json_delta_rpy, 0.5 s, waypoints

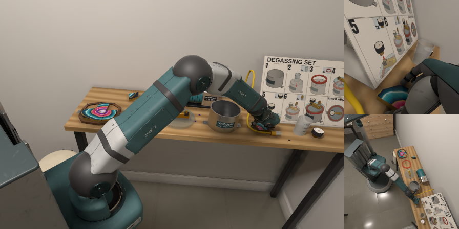R 771 -163 17, 33 31 -89, 69 -72 0, 41, tips 15 8 124, 15 85 125, 6 43 75. Camera -74 -358 610, 61 53 -59, 69 -73 6

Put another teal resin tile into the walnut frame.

{"arm": {"position": {"x": 0.0, "y": 0.1, "z": -0.6}, "grip": 0.24, "thumb": {"thumb_x": 0.0, "thumb_y": 12.0, "thumb_z": 0.0}, "index": {"index_x": 0.0, "index_y": -12.0, "index_z": 0.0}, "middle": {"middle_x": 0.3, "middle_y": 0.5, "middle_z": -0.7}}}
